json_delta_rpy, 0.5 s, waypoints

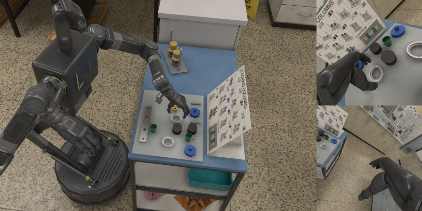R 302 -401 426, 0 0 -100, 100 0 0, 96, tips 15 -12 123, 21 106 124, 4 106 125, -13 107 122, -28 104 102. L 525 132 63, -1 0 -100, -100 -5 1, 69, tips 15 -5 124, 24 -89 126, 6 -89 125, -10 -40 66, -21 -40 59. Base. Camera 708 -855 1283, -18 63 -76, 95 32 3

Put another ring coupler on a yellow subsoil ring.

{"right": {"position": {"x": 0.2, "y": 0.2, "z": 0.0}}, "left": {"position": {"x": 0.1, "y": 0.3, "z": -38.5}, "grip": 0.62, "thumb": {"thumb_x": 0.5, "thumb_y": -5.7, "thumb_z": 0.0}, "index": {"index_x": -0.5, "index_y": 1.6, "index_z": 0.0}, "middle": {"middle_x": 0.0, "middle_y": 2.8, "middle_z": 0.0}, "ring": {"ring_x": -0.1, "ring_y": -0.2, "ring_z": 0.2}, "little": {"little_x": -0.6, "little_y": 0.1, "little_z": -0.7}}, "base": {"forward": -0.1, "left": -0.1, "turn_left": 0.0}}
